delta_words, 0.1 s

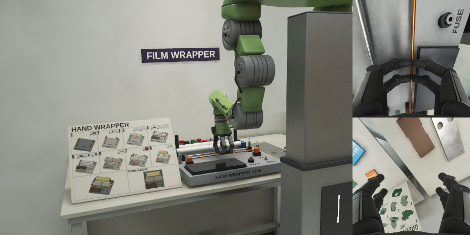R 771 150 1666, 0 100 0, -96 0 29, 115, tips 19 -65 147, 18 66 147, -18 66 147, -18 -65 147. L 203 385 1293, 5 99 -14, 30 -15 -94, 0, tips 18 8 131, 18 -8 130, -18 -8 130, -18 9 131. Base. Camera 462, -1 15 99, 100 4 0

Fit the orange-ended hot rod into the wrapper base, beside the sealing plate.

R right 0 tipaway 0 open 1t500500500i500500500m500500500r500500500 L right 0 open 2t500501500i500499500m500499500r500501500 B500500500
